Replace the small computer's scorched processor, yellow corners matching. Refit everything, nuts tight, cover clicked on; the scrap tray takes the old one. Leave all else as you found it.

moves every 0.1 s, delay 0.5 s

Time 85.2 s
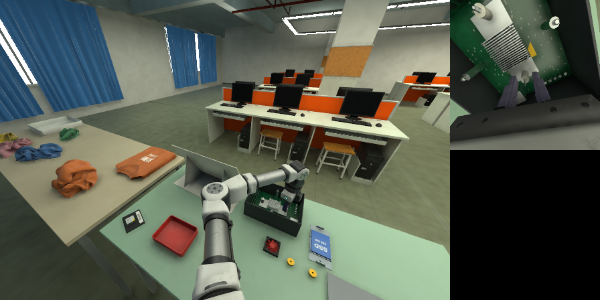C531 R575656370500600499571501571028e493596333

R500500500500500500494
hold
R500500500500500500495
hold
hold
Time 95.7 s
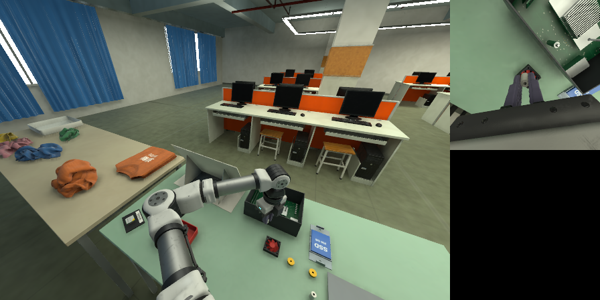C531 R543641341501600500586500551013e455592320

R497532485e498519492
R499524494
R500515499
R500507501
hold
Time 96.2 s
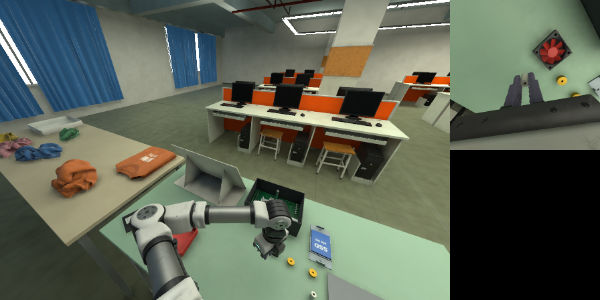C531 R539656316501600499586500551013e448600313

hold
R500502501500501501512
R500501501
R500501501500500500500
hold
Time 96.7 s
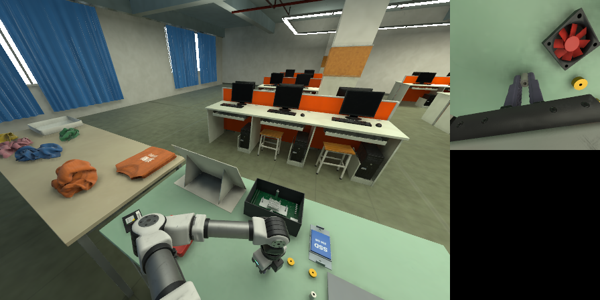C531 R538666312501600499586500551013e447606311

hold
hold
R500499500
hold
hold
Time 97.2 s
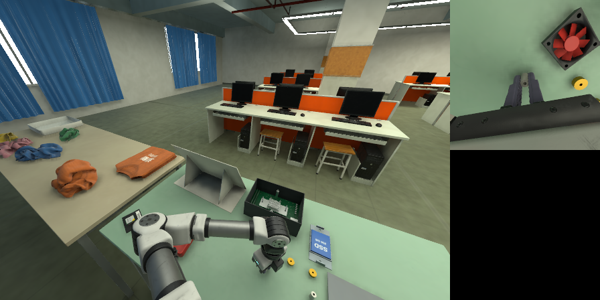C531 R538666312500600499586500551013e448606311

hold
R500495500
R500489500500500500540
R500479501500501500540
R501470503500504500540
R505461511500513500538
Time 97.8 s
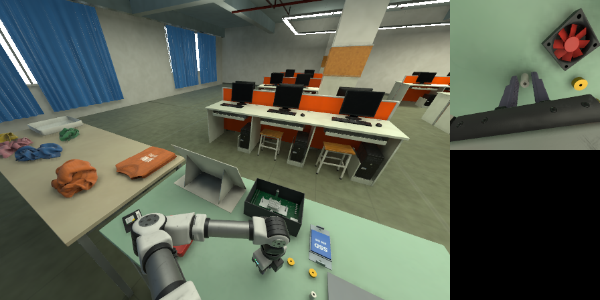C531 R538666312500600499586500551025e447606311

R509457521500524500500
R513459532500536500500e514475515
R516464540500545500500e519479516
R518471546500550500500e521482516
R519476550501552500500e524484516
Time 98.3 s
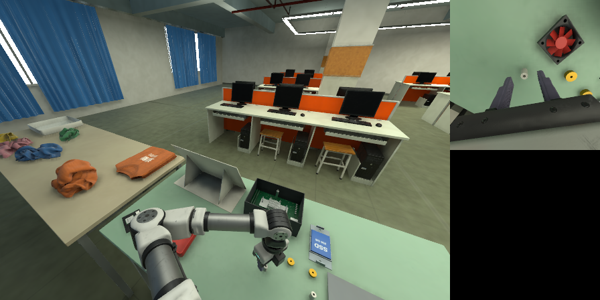C531 R538656313500600499588500547054e448602312

R520481552501553500500e527488516
R520486553501553500500
R521491553501553500500
R521496554501553500500
R521502554501553500500
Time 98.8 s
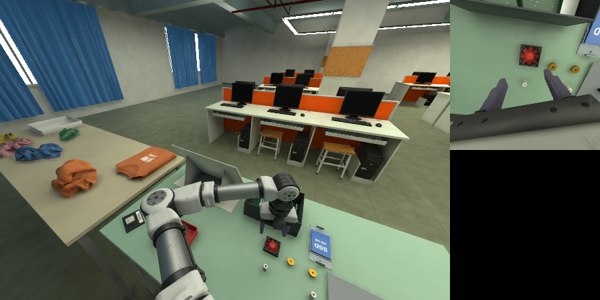C531 R546638332500600499597500477070e455590320

R519509552501552500500
R516517543501551500500
R512524533501548500500
R507529519501539500500
R502531509501527500500
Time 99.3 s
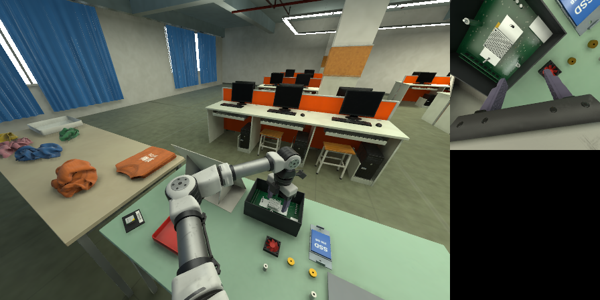C531 R555632357500600499547499412070e471584328

R500525503501515500500
R500517501
R500508500500501500500
hold
hold
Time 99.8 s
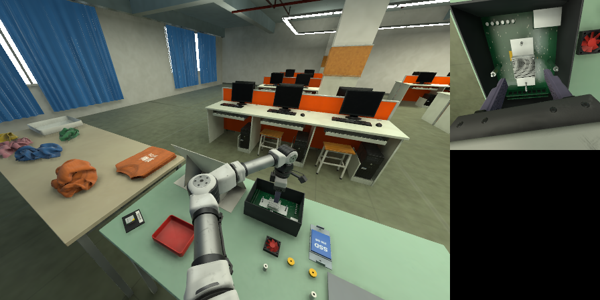C531 R563642377500600499460499408070e484586332

R499505500
R499511500e499508499
R499517500e500511499
R499519500e500510499
R499519500e500509499
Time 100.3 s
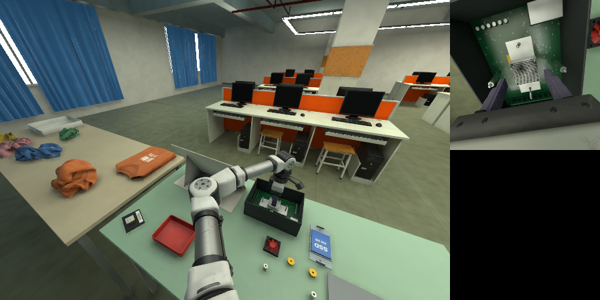C531 R563648377500600499452499412070e485590332

R500515500500500501460e501507499
R500509500500500501460e501506499
R500505500500500500460
hold
R500500501500500500460
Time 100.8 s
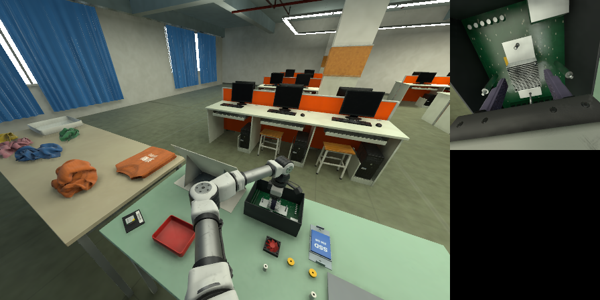C531 R563655377500600499452499412070e485594332

R500500500500500500490
R500500500500500500490
R500500500500500500490
hold
hold
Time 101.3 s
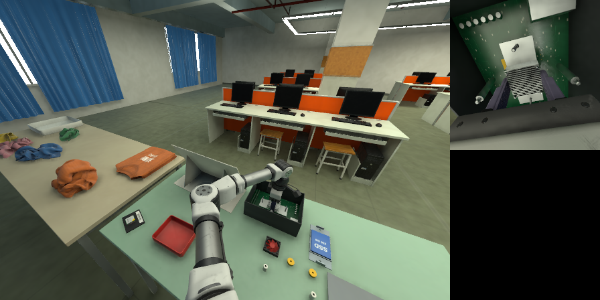C531 R563659377500600499452499412055e485597332

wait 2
R500495500
R500489500
R500478500
R500468500
R501460499500499500500
R504457496500498500500
R511462490500493500500
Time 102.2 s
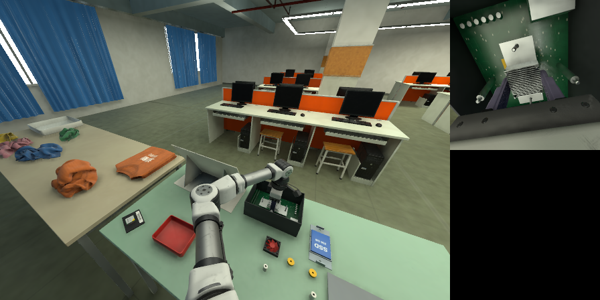C531 R563658377500600499452499412055e485596331

R520469483500487500500
R530479474500480500500
R538486467500474500500
R542495462500471500500
R544501461500471500500
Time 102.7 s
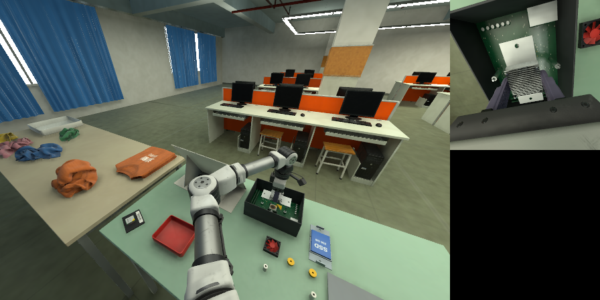C531 R564640376500600499454499411055e485588332

R544507462500471500500e531506502
R543510462500470499500e534508501
R542513463500470499500
R542515463500470499500
R542518463500470500500
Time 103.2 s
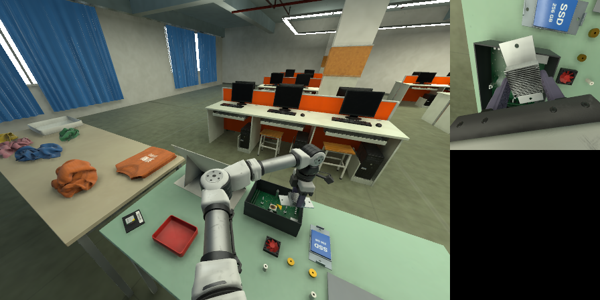C531 R581632361500600499494499400055e494583334

R541521464500470500500
R540524465500471499500
R538527466500471499500
R534531469500474500500e533519489
R530534473500478500500e529521488
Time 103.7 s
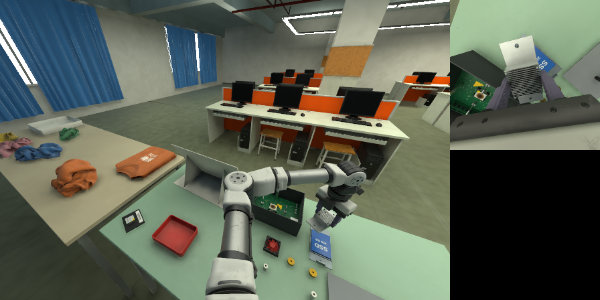C531 R601637344500600499541499409055e511585334

R521534482500485499500
R513532489500492499500
R505524496
R501515498500499500500
R500506501
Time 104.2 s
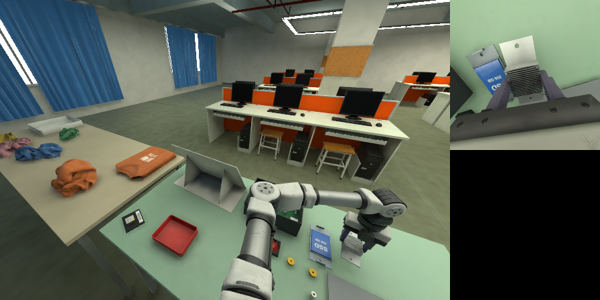C531 R622653324499600499583500444055e531592330

hold
hold
R500502501500500500513
R500501500
hold
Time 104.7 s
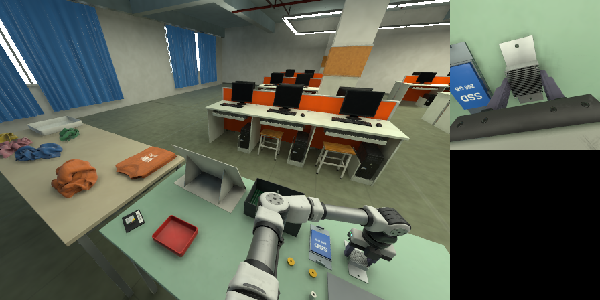C531 R627665320500600499588500453055e537600327

hold
hold
hold
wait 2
R499495501
R499489501500500500482
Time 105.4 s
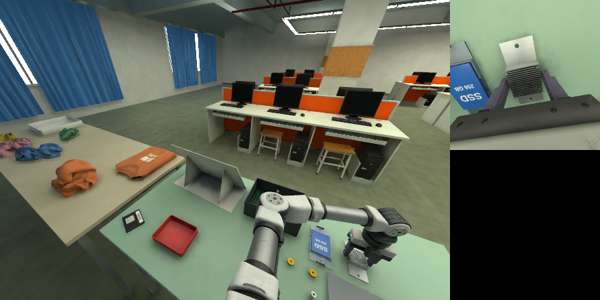C531 R627665320500600499588500453062e537600326

R499480501
R498473501
R491469507
R483468514
R473470524
R466472530
R461477534
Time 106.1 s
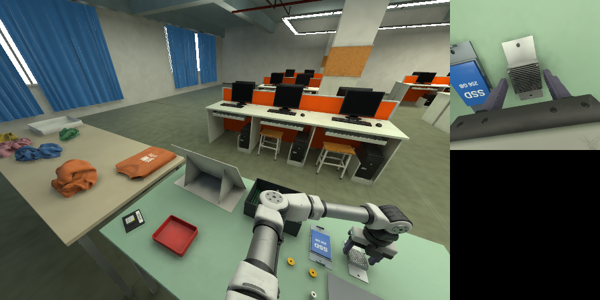C531 R627663320500600499588500453068e537598327

R460481536
R459485536e463498506
R458488537e462499504
R458491537
R458492538500501501500
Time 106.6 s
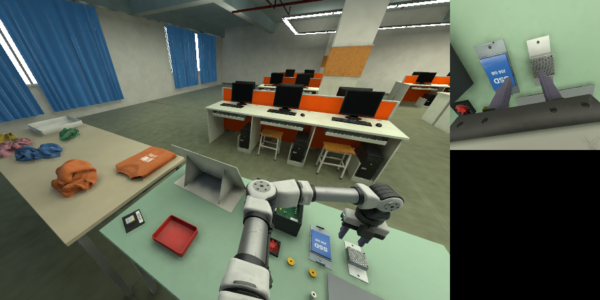C531 R617646329500600500588500453050e526590331

R457495538
R457498538
R457501537
R458505537
R461511534
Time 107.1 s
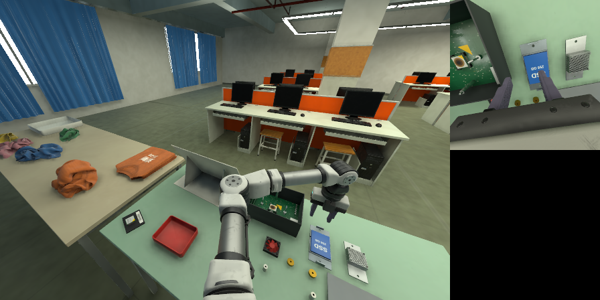C531 R597639346500600499588499453050e506588334

R466517530
R476523521
R486527513
R494531506
R498530502
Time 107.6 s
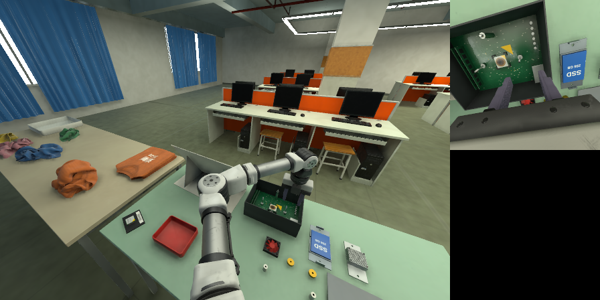C531 R573638367500600499588500452050e490587333

R500524500e501515499
R501515500
R500507500
R500502500
hold
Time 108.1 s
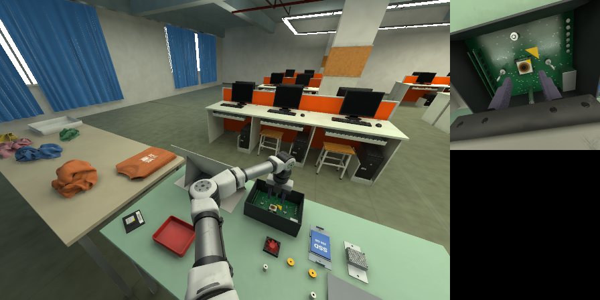C531 R562650377500600499588500452050e485593332

hold
R500502500
R500505500
R500509500
R501511499
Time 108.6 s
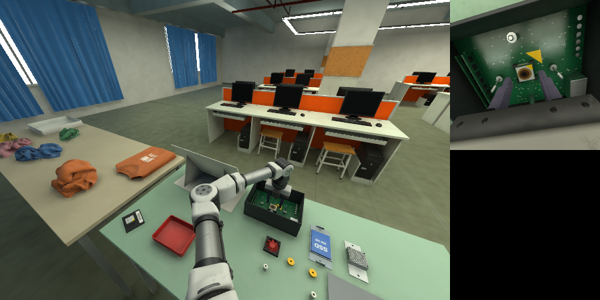C531 R563657377500600499588500452050e485596332

R501510500
R500507500
R500504500
hold
hold
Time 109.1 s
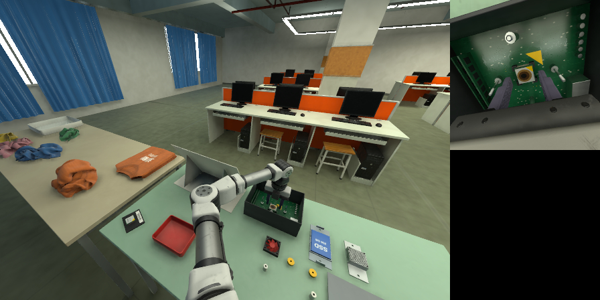C531 R563659377500600499588500452050e485597332

R500500500500500500494
hold
R500501500
hold
R500501500500500500494
hold
R500500500500500500494
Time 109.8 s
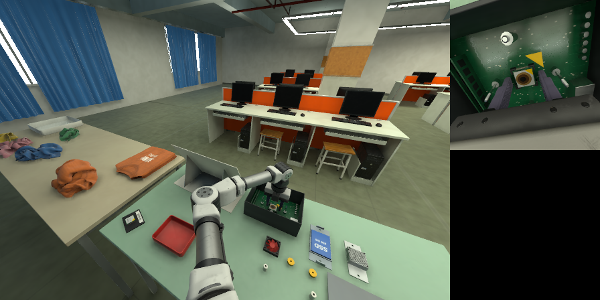C531 R563662377500600499588500452050e485599331

hold
R500500500500500500494
hold
R500500500500500500494
hold
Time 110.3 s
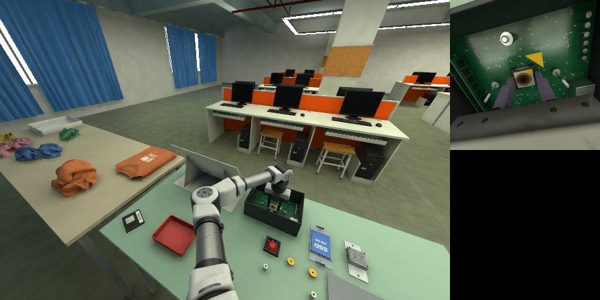C531 R563662377500600499588500452038e485599331

hold
R500495500
R500489500
R500479500
R500471500
R500463500
R499461498
R494464491
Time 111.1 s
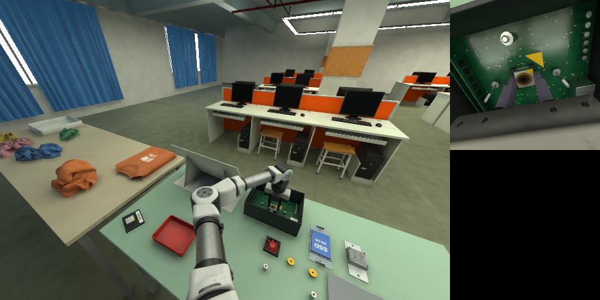C531 R563662377500600499588500452033e485598331

R488470483
R479477472
R471484465e462499488
R464490461
R460495461
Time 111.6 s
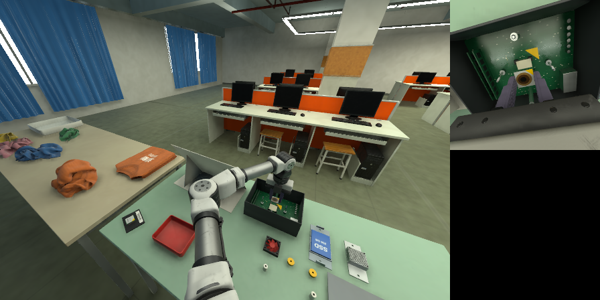C531 R563646377500600499588500452033e484591332

R457500463
R455503465
R452505468
R450506472e454499464
R448507476e454491459
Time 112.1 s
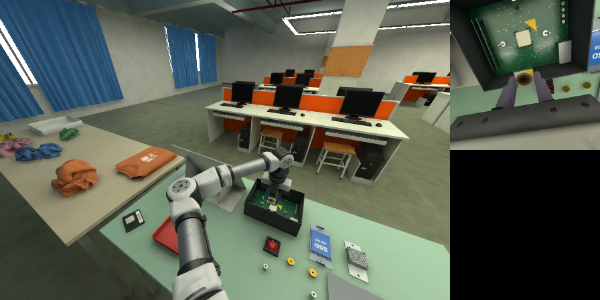C531 R551635363500600500588500452033e468587327

R446508480e456493455
R445509484
R445511487
R445510491499500501500
R444510494
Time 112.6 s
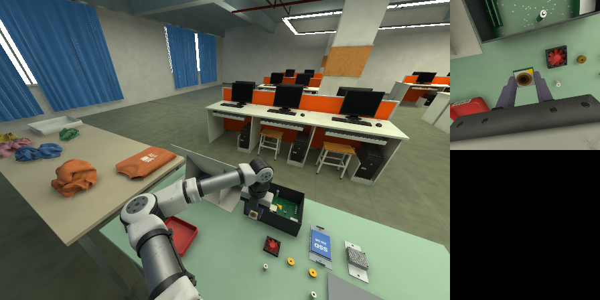C531 R527636345500600500588500452033e444589312

R444511498
R444511501e482507456
R444511503e488507463
R444511505e490506466
R446511507
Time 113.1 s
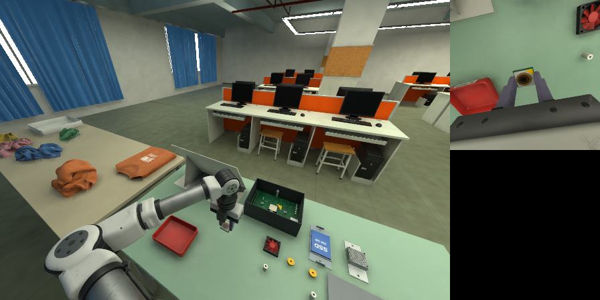C531 R500641337500600499588499452033e424589287

R449511509
R456510509
R465508508
R477506505
R486504503
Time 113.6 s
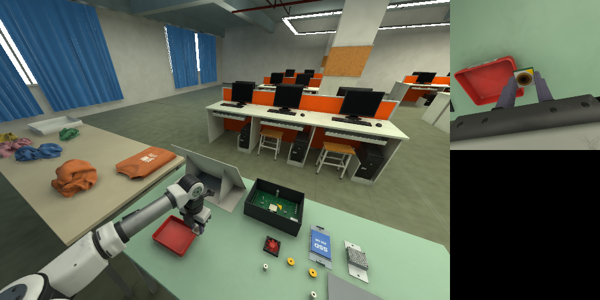C531 R471647338500600499588499452033e416591266

R493502502
hold
hold
hold
R500504500
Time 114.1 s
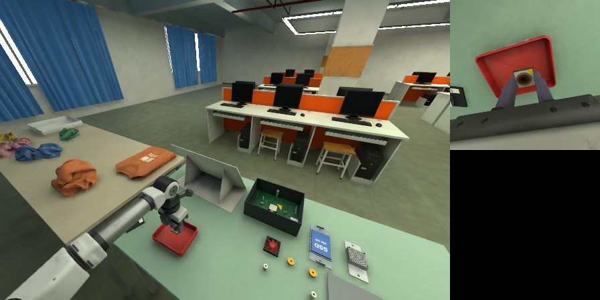C531 R451651342500600499588499452033e415592259

R500509500
R500516500
R500520500
R500522500
R500522500
R500519500
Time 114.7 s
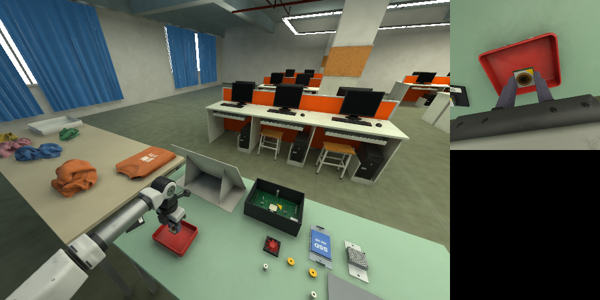C531 R449652342500600499588500452033e415592259

R500514500
R500509500e501506499
R500505500e501506499
hold
R500503500
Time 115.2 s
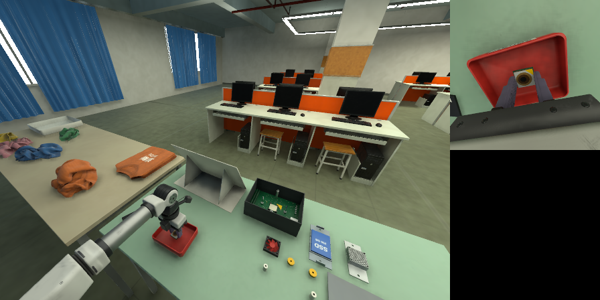C531 R449662342500600499588499453033e415597259

hold
hold
R500501500500500500514
R500500500
hold
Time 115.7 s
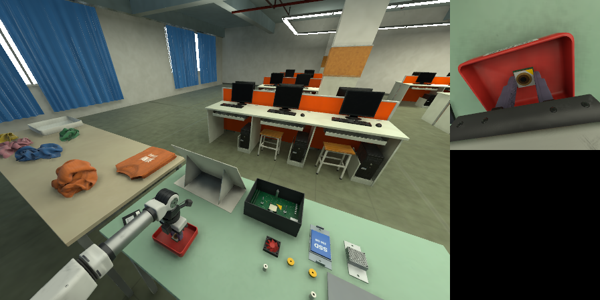C531 R449666343500600499588499452033e416600259

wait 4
R500495500
R500488500500500500503
R500479500
R499473500
R492473502500502500500
R482476505500503500500
